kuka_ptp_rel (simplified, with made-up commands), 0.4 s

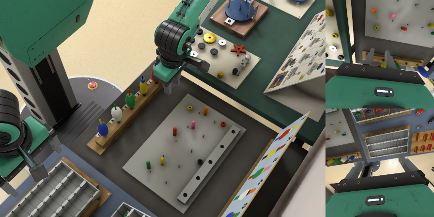R joints 113 69 -88 119 -71 106 -127, 452 -343 1063, 0 0 -100, 0 -100 0, 110. L joints 91 36 -95 119 89 -86 84, 469 103 868, -1 1 -100, 0 -100 -1, 32. Torso joints 541. Base. Camera 858 -423 1797, -33 41 -85, 79 61 -2

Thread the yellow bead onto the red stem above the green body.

R: PTP_REL {A1 -0.12, A2 0.09, A3 -0.06, A4 0.16, A5 -0.13, A6 -0.15, A7 0.01}
L: PTP_REL {A1 -4.60, A2 0.37, A3 -3.18, A4 -8.31, A5 -5.01, A6 4.49, A7 -7.95}
SET_torso({t1 1.6})
